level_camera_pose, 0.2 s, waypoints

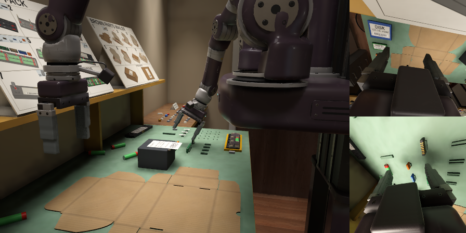R 47 320 1178, -45 89 3, 83 43 -35, 90. L -218 165 538, 0 100 0, 25 0 97, 94. Base. Camera 384, 0 21 98, 100 -1 0
R512580545455589503583543465090 L445541384500600500525500597094 B500500500

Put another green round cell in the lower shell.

R502579543457590493590543503090
